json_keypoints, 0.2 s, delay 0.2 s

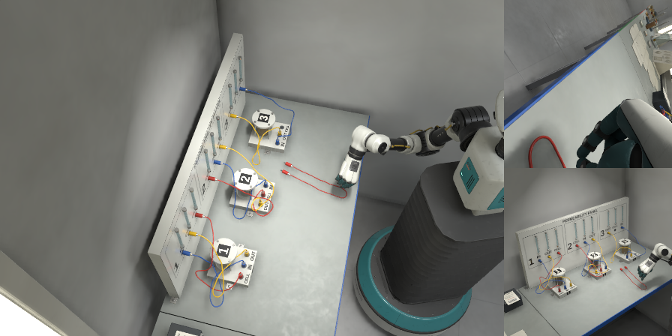R 413 -210 73, 35 -8 -93, 23 97 0, 0, tips 14 41 123, 18 54 126, 6 44 66, -10 42 58, -22 41 52. Base. Camera 890 715 1762, -7 -53 -85, -99 14 -1
{"arm": {"points": [371.2, -199.9, 184.7, 411.1, -219.6, 72.8, 415.7, -200.1, 72.8], "thumb": [13.9, 40.9, 122.9], "index": [18.3, 54.1, 125.7], "middle": [6.3, 44.3, 65.9], "ring": [-10.2, 41.8, 58.1], "little": [-21.7, 41.0, 52.3]}, "base": [0.0, 0.0, 0.000]}

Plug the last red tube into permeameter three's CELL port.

{"arm": {"points": [416.3, -243.4, 188.5, 473.4, -287.9, 91.2, 486.6, -254.9, 90.3], "thumb": [14.4, 26.1, 123.8], "index": [15.3, 68.2, 125.7], "middle": [6.3, 43.8, 74.2], "ring": [-10.1, 40.6, 64.2], "little": [-20.8, 39.2, 56.8]}, "base": [-0.1, 0.0, 0.000]}
